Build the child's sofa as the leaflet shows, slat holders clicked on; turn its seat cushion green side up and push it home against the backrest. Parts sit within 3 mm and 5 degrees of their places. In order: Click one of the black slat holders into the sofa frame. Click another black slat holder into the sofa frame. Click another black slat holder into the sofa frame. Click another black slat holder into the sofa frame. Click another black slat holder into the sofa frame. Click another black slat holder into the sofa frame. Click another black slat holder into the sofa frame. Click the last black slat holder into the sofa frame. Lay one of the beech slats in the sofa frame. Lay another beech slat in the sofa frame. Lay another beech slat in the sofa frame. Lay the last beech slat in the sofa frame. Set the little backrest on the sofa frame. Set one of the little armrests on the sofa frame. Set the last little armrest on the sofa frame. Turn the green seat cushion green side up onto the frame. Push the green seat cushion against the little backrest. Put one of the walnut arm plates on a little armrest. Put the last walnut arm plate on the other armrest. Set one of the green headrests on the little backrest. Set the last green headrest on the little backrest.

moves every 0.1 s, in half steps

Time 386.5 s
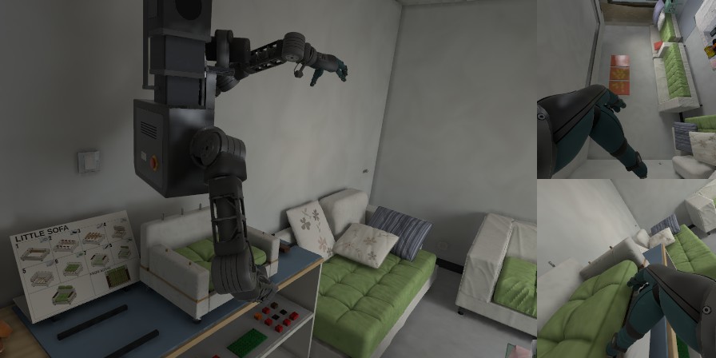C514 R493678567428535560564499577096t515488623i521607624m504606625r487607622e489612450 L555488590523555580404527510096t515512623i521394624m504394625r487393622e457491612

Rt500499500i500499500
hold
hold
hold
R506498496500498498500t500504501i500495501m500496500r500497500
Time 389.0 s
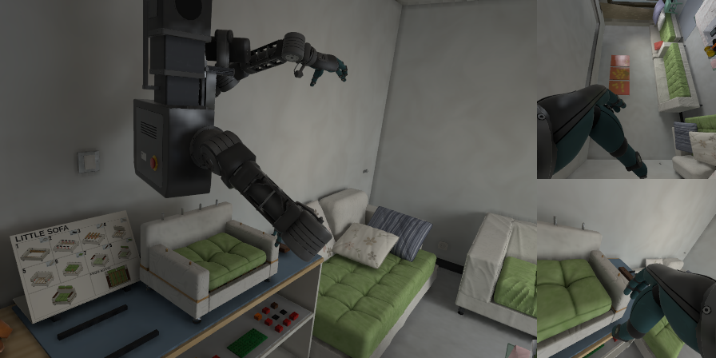C514 R523641577476596517497482598059t515510624i521584625m504584625r487585622e532586455 L555488589523555580404527510096t515512623i521394624m504394625r487393622e457491612

R530456528486474471500
R528458528486476473500
R526460526486478475500
R520466525488488477500
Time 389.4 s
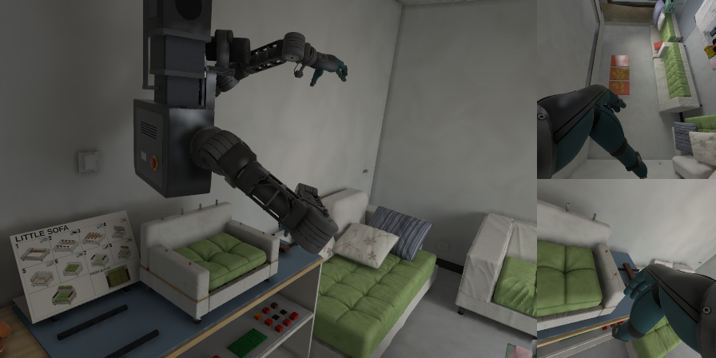C514 R529633582492600505479494598059t515510624i521584625m504584625r487585622e538586466 L555488590523555580404527510096t515512623i521394624m504394625r487393622e457491612

R512472523489498481500
R501482522493512489500
R495490520496524496500
R489498517498534498500
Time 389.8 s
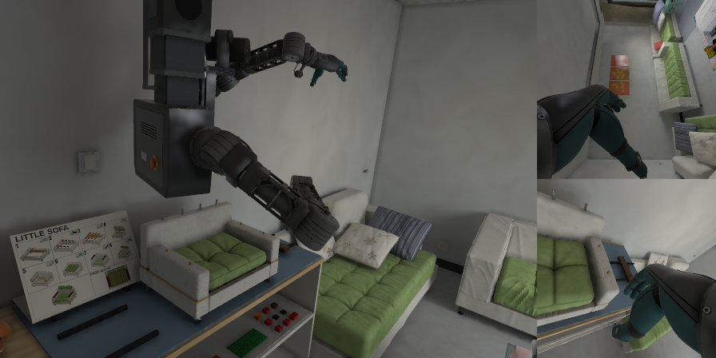C514 R530630586499600501490499599059t515510624i521584625m504584625r487585622e540587472 L555488590523555580404527510096t515512623i521394624m504394625r487393622e457491612

R483500517500538498500
R481500519500540500500
R481500519500540500500
R483500519500540500500
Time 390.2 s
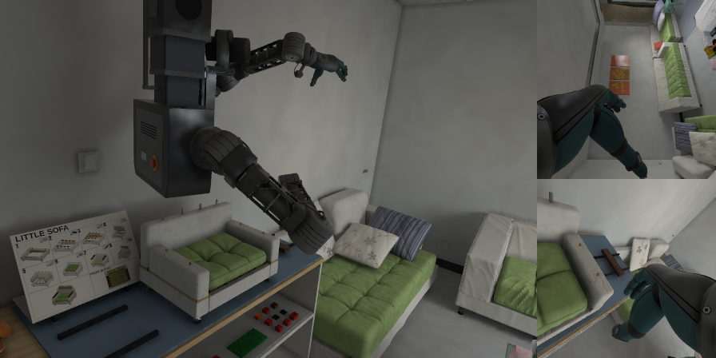C514 R527630590500600501517499598059t515510624i521584625m504584625r487585622e538592476 L555488590523555580404527510096t515512623i521394624m504394625r487393622e457491612

R483500519500540500500
R483500519500542500500
R483500519498542500500
R483500519498540500500
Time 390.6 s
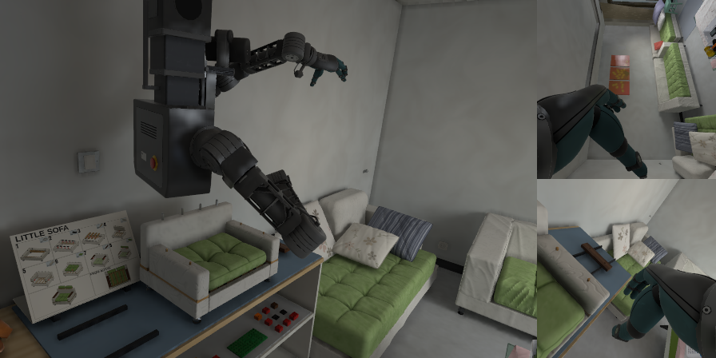C514 R523630593499600500545500589059t515510624i521584625m504584625r487585622e534598483 L555488590523555580404527509096t515512623i521394624m504394625r487393622e457491612

R483500519500540498500
R483500519500540498500e483524549
R483500519500540500500
R485498517498536500500
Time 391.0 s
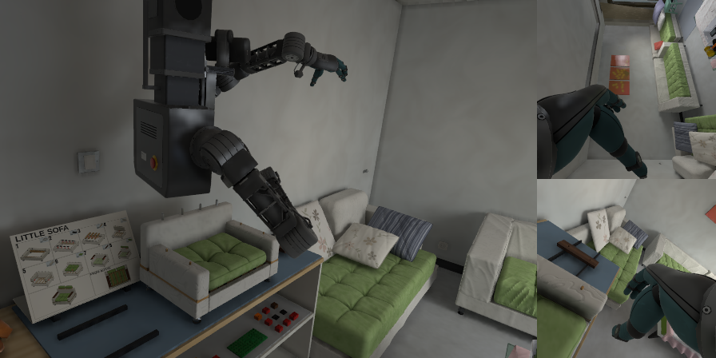C514 R520630597499600501568500573059t515510624i521584625m504584625r487585622e531604492 L555488590523555580404527509096t515512623i521394624m504394625r487393622e457491612

R487500513498530500500
R489500509500522500500
R496500506500514500500
R498500504
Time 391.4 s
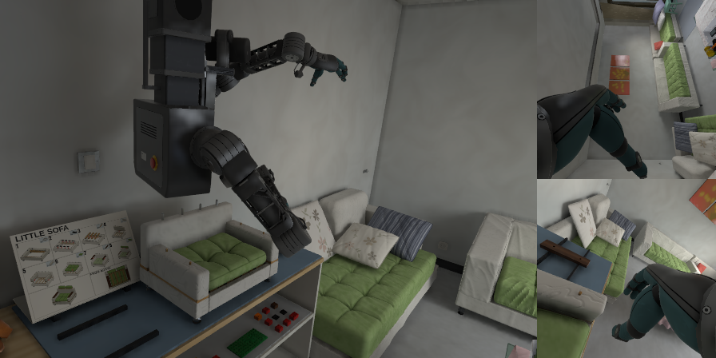C514 R518630599499600501577500564059t515510624i521584625m504584625r487585622e527607499 L555488589523555580404527510096t515512623i521394624m504394625r487393622e457491612

hold
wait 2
B502500502
B509502509
B520506518
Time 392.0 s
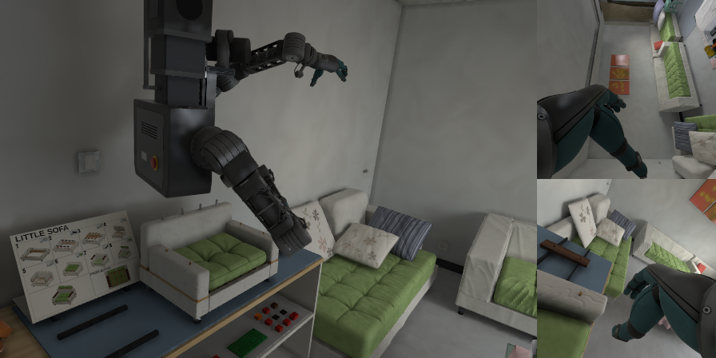C514 R518630600499600500577500564059t515510624i521584625m504584625r487585622e528607501 L555488591523555580404527509096t515512623i521394624m504394625r487393622e457491613

B533509528
B544510537
B553511545
B560512551
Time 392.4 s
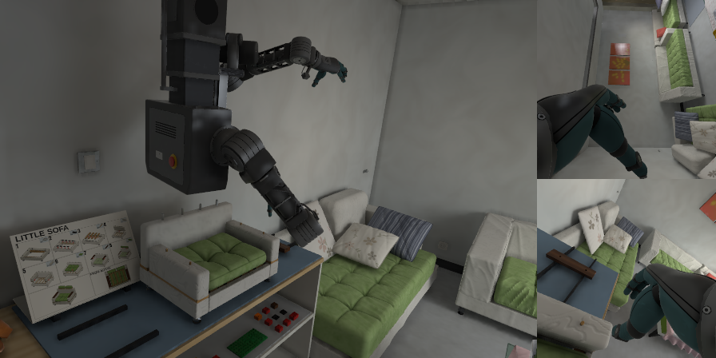C514 R522630621500600501570500571059t515510624i521584625m504584625r487585622e542607523 L560488616515555582404527500096t515512623i521394624m504394625r487393622e460491629

B566511556
B570508559
B572505560
B571502559
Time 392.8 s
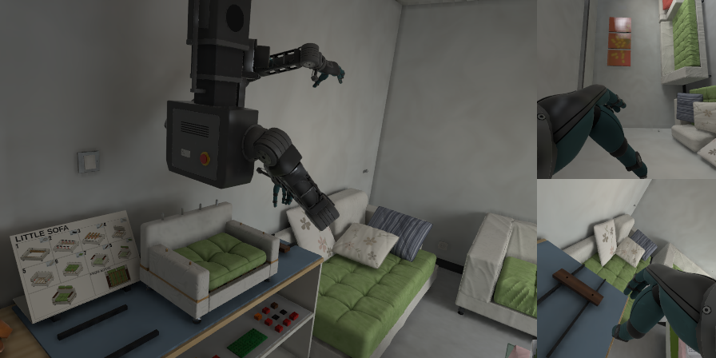C514 R527630656500600500558500581059t515510624i521584625m504584625r487585622e562607562 L566488657502555584405527484096t515512623i521394624m504394625r487393622e465491653

B568500556
B562497552
B554495546
B545494539
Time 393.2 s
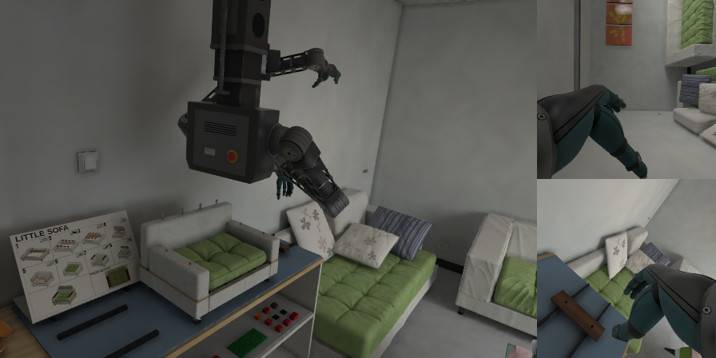C514 R531630686499600500545500589059t515510624i521584625m504584625r487585622e579607598 L568488692489555583408527470096t515512623i521394624m504394625r487393622e469491673

R498502498500502500500 B535495530
B523496521
R498502496500500500500 B511498510
hold
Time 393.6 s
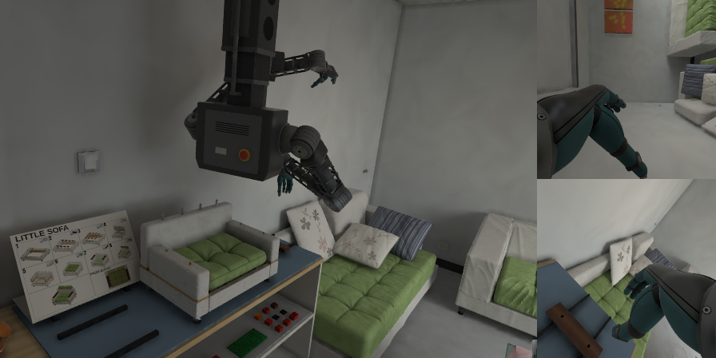C514 R531630698499600500540500592059t515510624i521584625m504584625r487585622e585607613 L568488706484555582411527464096t515512623i521394624m504394625r487393622e470491681

hold
hold
hold
hold
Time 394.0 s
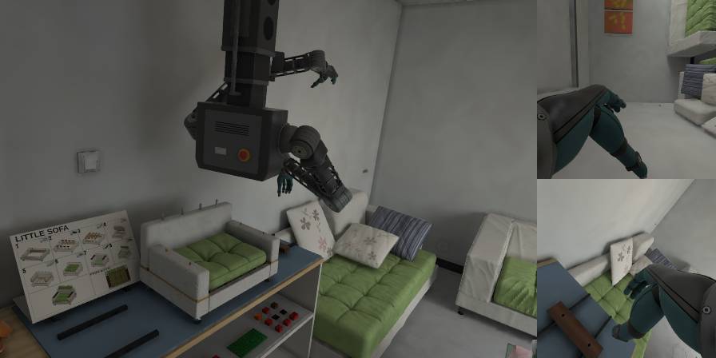C514 R531630697499600500540500592059t515510624i521584625m504584625r487585622e585607613 L568488706484555582411527464096t515512623i521394624m504394625r487393622e470491681

R498512500500502500500
R496526502500504500500
R490550501500506500500
R488568503500508500500
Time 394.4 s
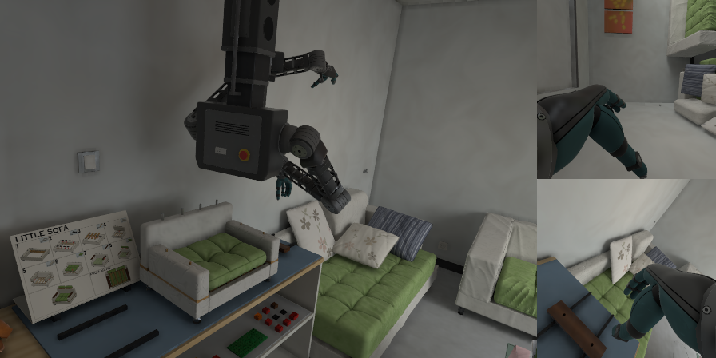C514 R530637697499600500543500590059t515510624i521584625m504584625r487585622e583608612 L568488706484555582411527464096t515512623i521394624m504394625r487393622e470491681

R486588503500510500500
R484600505500512500500e471522490
R482608505500514500500e466522494
R482608507500514500500e462522495
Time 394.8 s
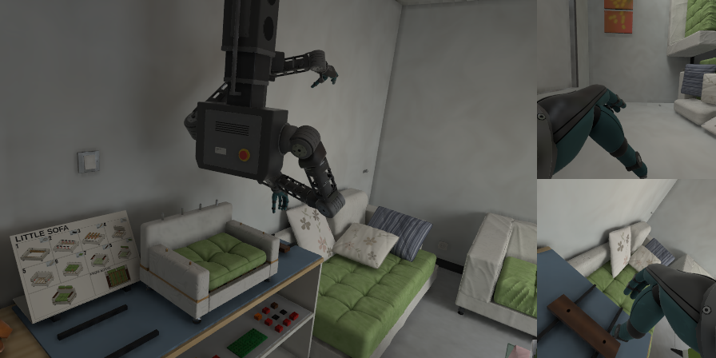C514 R527657699500600500550500586059t515510624i521584625m504584625r487585622e578613610 L568488706484555582411527464096t515512623i521394624m504394625r487393622e470491681

R482608505500514500500e458524497
R482608505500514498500e456522499
R482608505502514498500e454520503
R482602505502512500500
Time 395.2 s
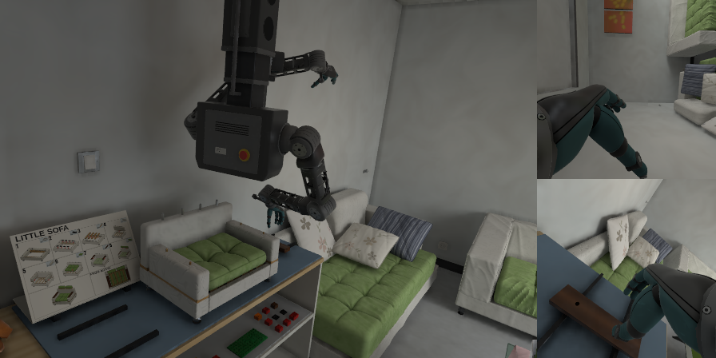C514 R523679700500600500558500581059t515510624i521584625m504584625r487585622e568617610 L568488706484555582411527464096t515512623i521394624m504394625r487393622e470491681

R486592503500510500500
R490576503500508500500
R494554504
R496534500500502500500
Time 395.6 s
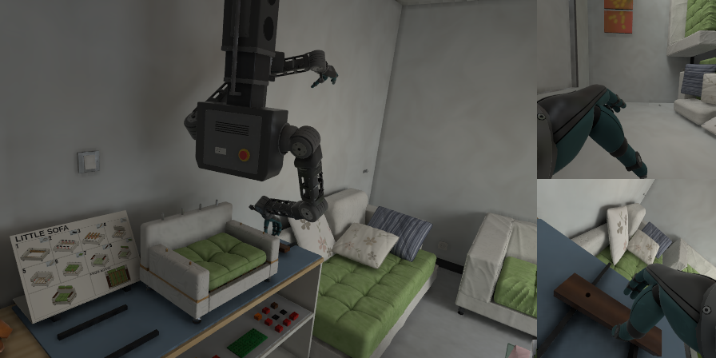C514 R521693700500600500562500578059t515510624i521584625m504584625r487585622e560620611 L568488706484555582411527464096t515512623i521394624m504394625r487393622e470491681

R500516498500502500500
hold
hold
hold
R502514502502500500500
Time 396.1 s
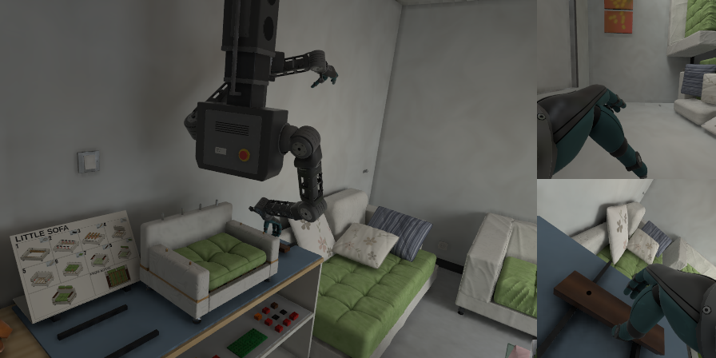C514 R521694700500600500563500578059t515510624i521584625m504584625r487585622e559620611 L568488706484555582411527464096t515512623i521394624m504394625r487393622e470491681

R504530502
R502536500
R500528500
R500516500
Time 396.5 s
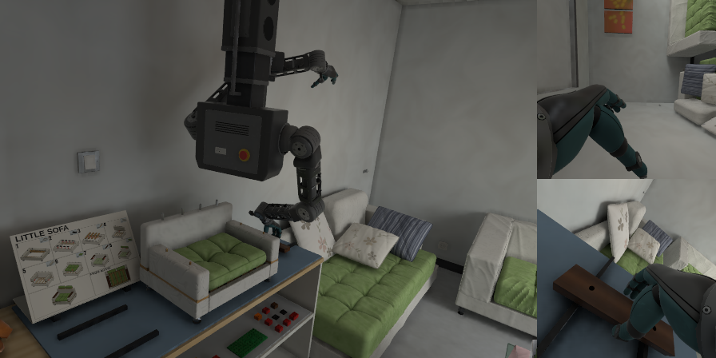C514 R521701701500600500563500578059t515510624i521584625m504584625r487585622e557620612 L568488706484555582411527464096t515512623i521394624m504394625r487393622e470491681

hold
hold
Rt500506500i500494500m500494500r500494500
Rt500504500i500498500m500499500
Rt501518498i500491499m500495499r500494500
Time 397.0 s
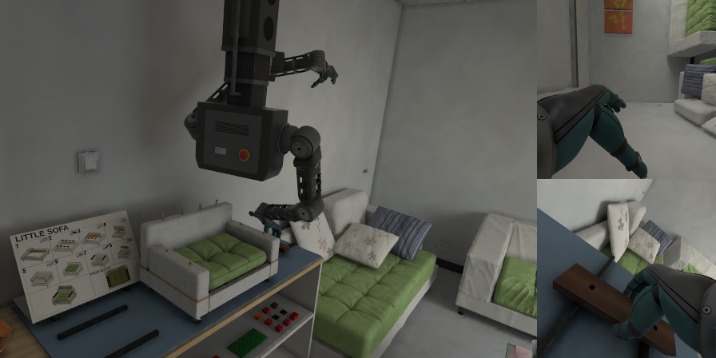C514 R521701701500600500563500578052t515513625i521580626m504581625r487580622e557620612 L568488706484555582411527464096t515512623i521394624m504394625r487393622e470491681

Rt500504500i500495500m500495500r500495500
Rt500498500i500495500r500495500
Rt500505500i500497500m500499500r500499499
Rt501525495i499490498m500497499r500497499
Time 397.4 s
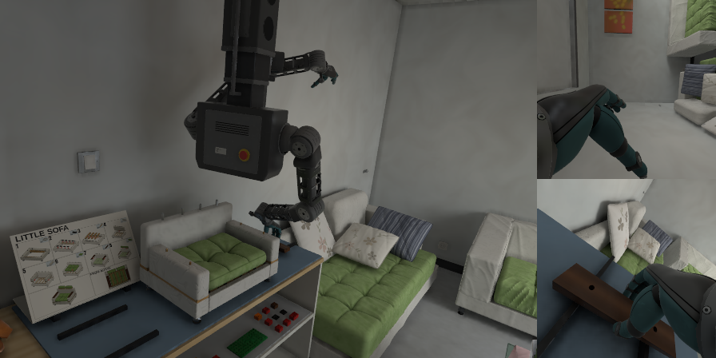C514 R521701701500600500563500578048t515514625i521577625m504577625r487576622e557620612 L568488706484555582411527464096t515512623i521394624m504394625r487393622e470491681

Rt503541487i499482496m500494498r500496499
Rt504543484i499478494m500490497
Rt503540485i500475494m500488497
Rt502537487i500476495
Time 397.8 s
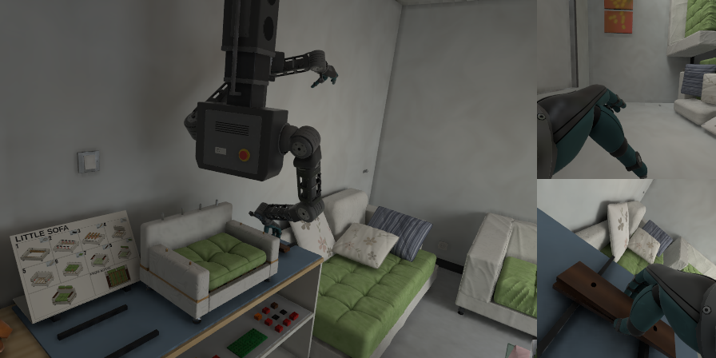C514 R521701700500600500563500578044t517520624i520579625m504579625r487578622e557620612 L568488706484555582411527464096t515512623i521394624m504394625r487393622e470491681

Rt501534489i500478495m500489497
Rt500529491i500481496m500490498r501495499
Rt500525493i500484497m500492498r501496499
R500494498t499520495i500487498m500494499r501497500
R502484498t499518496i500488499m500495499
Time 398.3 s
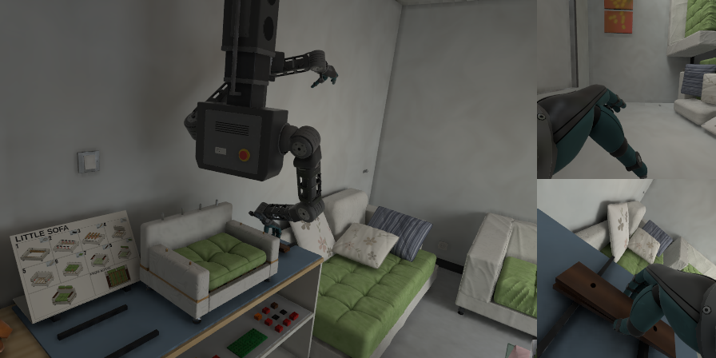C514 R521700700500600501563500578045t516519624i521578625m504578625r488578622e557620611 L568488706484555582411527464096t515512623i521394624m504394625r487393622e470491681

R508468495r500498500e524496496
R517450491t499520496i500487498e539494489
R527432484t500524495i500486498m500493499r500497499e549492479
R540420477t501527493i500484497m500492498r500496499e560488470
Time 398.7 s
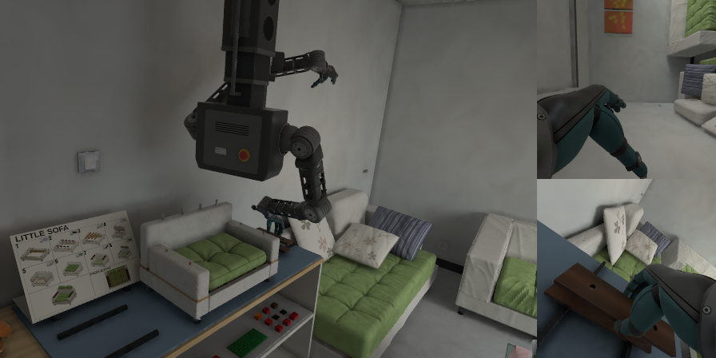C514 R525689698500600501563500578045t515518624i521578625m504578625r487578622e564620609 L568488706484555582411527464096t515512623i521394624m504394625r487393622e470491681

R548412469t502528492
R554410468
R556410466498498500500t501528493
R557410464t501527493
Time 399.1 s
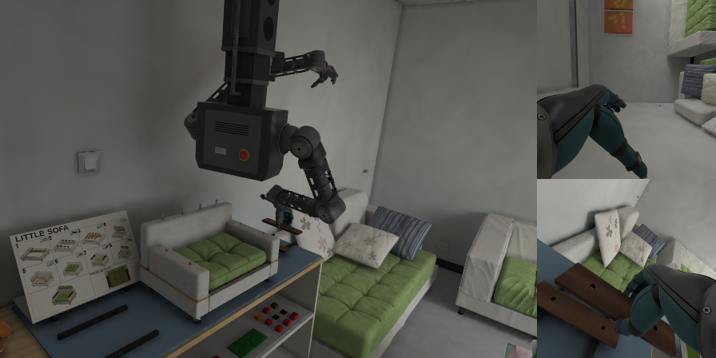C514 R536671691500600500562500578045t515519624i521578625m504578625r487578621e577616601 L568488706484555582411527464096t515512623i521394624m504394625r487393622e470491681

R559410464e567468464
R557410464500500500500e564464466
R554414468t501525494i499485498m500493499r500497500e558464470
R548424469t501524494
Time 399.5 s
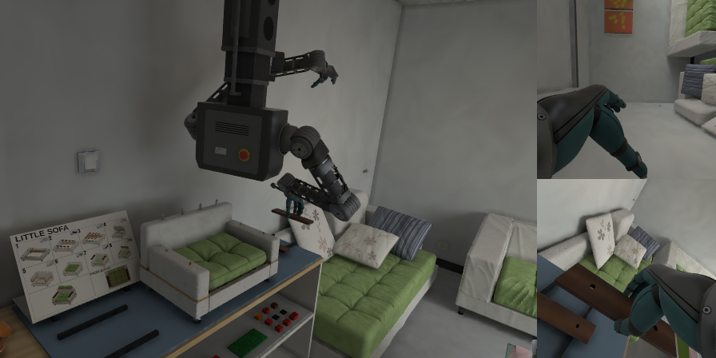C514 R546655685500600501562499579045t515518624i521578625m504578625r487578621e589609594 L568488706484555582411527464096t515512623i521394624m504394625r487393622e470491681

R538440476i500486498
R527458484m501494498
R515476493t500523495
hold
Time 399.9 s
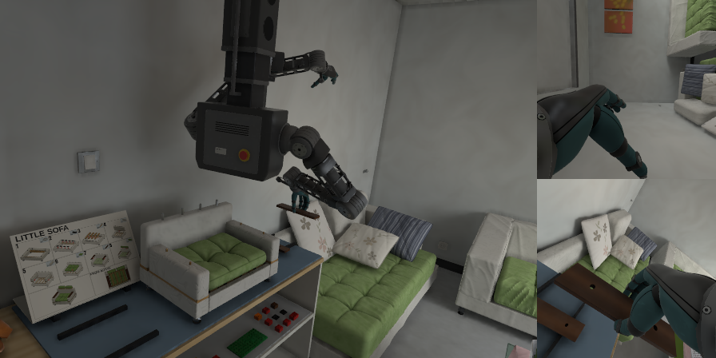C514 R552646681500600500562500579045t515518624i521578626m505578625r487578622e595605590 L568488706484555582411527464096t515512623i521394624m504394625r487393622e470491681

R500498500
hold
Rt501524494
hold
Rt502526494i499485497m500493499
Rt502527493i499484497 B498500500
B494501500
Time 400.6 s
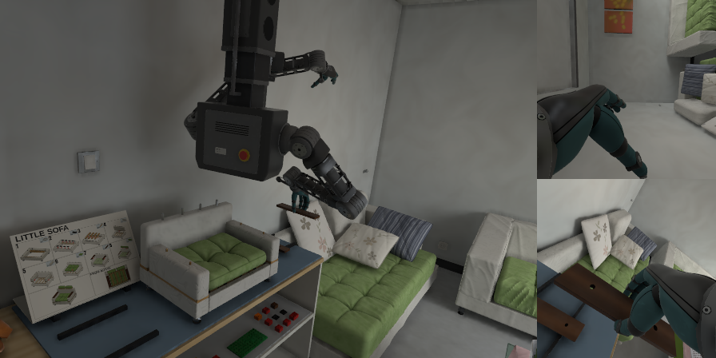C514 R552646681500600500562500579045t515518624i521578626m505578625r487578622e595605590 L568488706484555582411527464096t515512623i521394624m504394625r487393622e470491681

B488503500
B481505500
B473506499
B467507499
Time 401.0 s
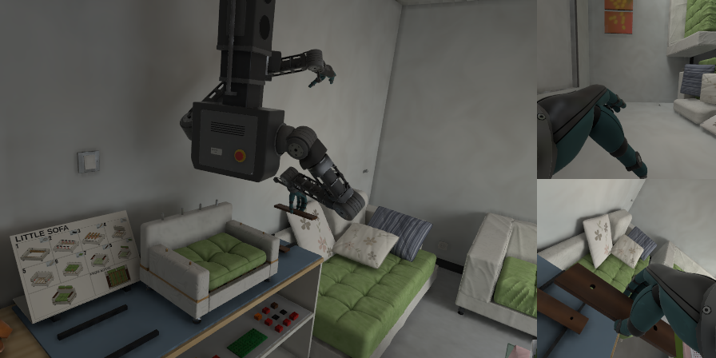C514 R547646675500600500562500578045t515518624i521578626m504578625r487578622e590605585 L564488700484555582411527464096t515512623i521394624m504394625r487393622e466491675

B461508499
Rt502526494i500485497m500493498 B455510500
B450511500
B445512500
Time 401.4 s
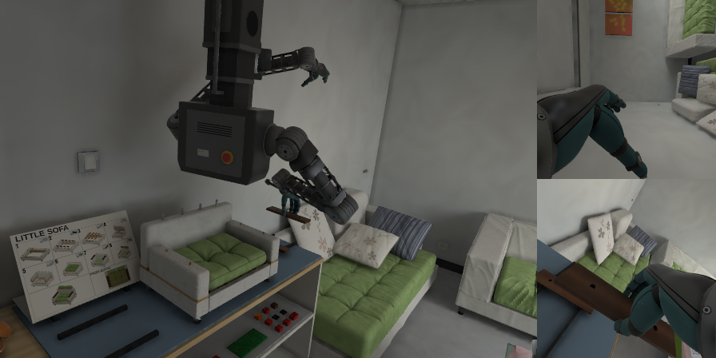C514 R538646663500600500562500578045t515518624i521578626m504578625r487578622e579605571 L555488688484555582410527465096t515512623i521394624m504394625r487393622e455491661

B440513499
Rt501525494 B436515499
B432515499
B429515500
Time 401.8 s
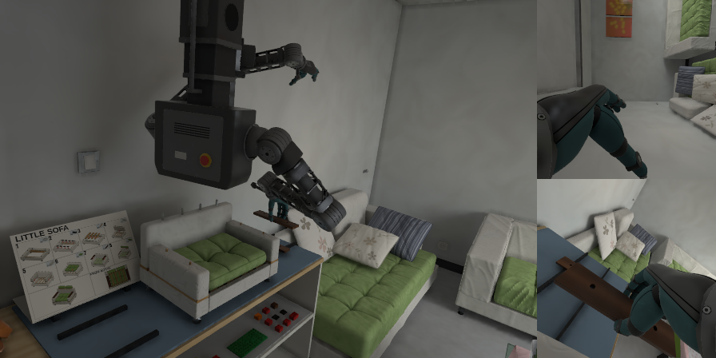C514 R520646641500600500562500578045t515518624i521578625m504578625r487578622e563605550 L537488666484555582410527465096t515512623i521394624m504394625r487393622e439491641

B427516500
B425517499
B424516499
B423516499
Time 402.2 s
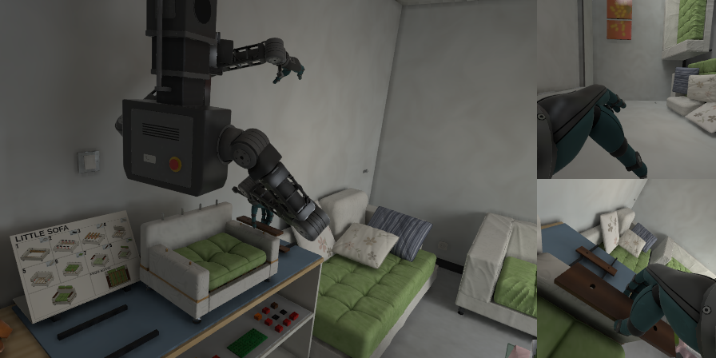C514 R501646617500600500562500578045t515518624i521578625m504578625r487578622e544605526 L518488642484555582410527465096t515512623i521394624m504394625r487393622e420491617

B423517499
B423517499
B424516499
B426516500
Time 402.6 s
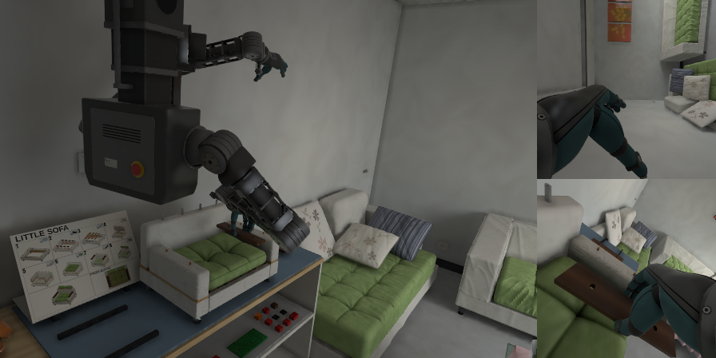C514 R482646592500600500563500578045t515518624i521578625m504578625r487578622e524605501 L498488617485555582410527465096t515512623i521394624m504394625r487393622e400491593

B429516500
B432515499
B436513499
B439512499
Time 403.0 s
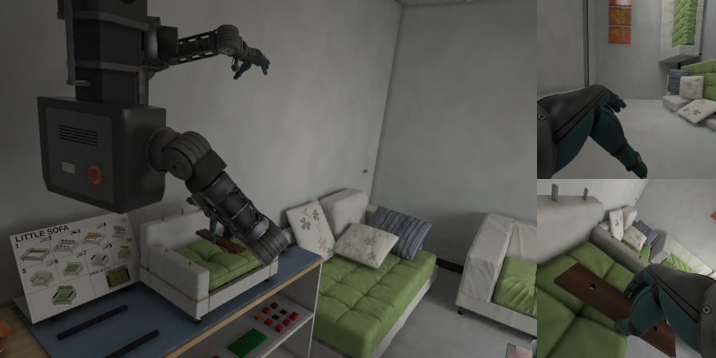C514 R464646569500600500563500578045t515518624i521578625m504578625r487578622e506605479 L481488594485555582410527465096t515512623i521394624m504394625r487393622e383491570

B444512500
B449512500
B454510500
B460508499
